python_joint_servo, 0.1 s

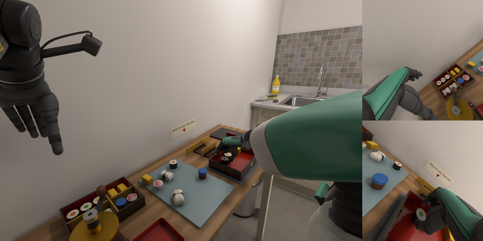R joints 111 91 -91 133 56 -53 49, 525 -285 44, 27 3 -96, 96 9 27, 23, tips 15 20 125, 15 74 126, 6 43 74, -10 40 66, -21 39 59. L joints 144 54 -79 81 -91 102 -152, 540 301 348, 1 0 -100, -100 0 -1, 96, tips 15 12 123, 21 -106 124, 4 -106 125, -13 -107 122, -28 -104 102. Torso joints 138. Camera 130 309 488, 71 -61 -34, -66 -75 -5
right.servo_j([1.933, 1.585, -1.589, 2.324, 0.975, -0.920, 0.850])
right.gripper.move(0.023)
right.move_thumb(0.015, 0.020, 0.125)
right.move_index(0.015, 0.074, 0.126)
right.move_middle(0.006, 0.043, 0.074)
right.move_ring(-0.010, 0.040, 0.066)
right.move_little(-0.021, 0.039, 0.059)
left.servo_j([2.515, 0.935, -1.381, 1.418, -1.592, 1.774, -2.661])
left.gripper.move(0.096)
left.move_thumb(0.015, 0.012, 0.123)
left.move_index(0.021, -0.106, 0.124)
left.move_middle(0.004, -0.106, 0.125)
left.move_ring(-0.013, -0.107, 0.122)
left.move_little(-0.028, -0.104, 0.102)
torso.move(0.138)

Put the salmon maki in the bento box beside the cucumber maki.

right.servo_j([1.894, 1.653, -1.617, 2.385, 0.757, -0.792, 0.983])
right.move_index(0.015, 0.073, 0.126)
